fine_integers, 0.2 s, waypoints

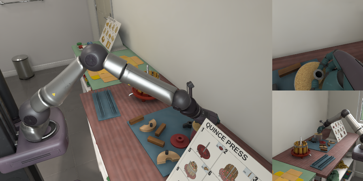R 740 -245 119, 27 32 -91, 77 -64 0, 11, tips 19 28 109, 17 63 109, 6 45 63, -10 43 56, -22 42 51. Base. Camera 222 -763 736, 30 79 -53, 92 -38 -5
74039,-24546,11892,-26265,-12286,-5818,1087,1859,2800,10869,1748,6279,10943,603,4495,6302,-1006,4295,5586,-2199,4176,5073,0,0,0

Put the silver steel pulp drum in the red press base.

73931,-24715,12750,-26272,-12286,-5805,0,2030,4885,9659,2215,4294,9588,603,4449,6327,-1017,4319,5575,-2166,4175,5064,1,-5,0
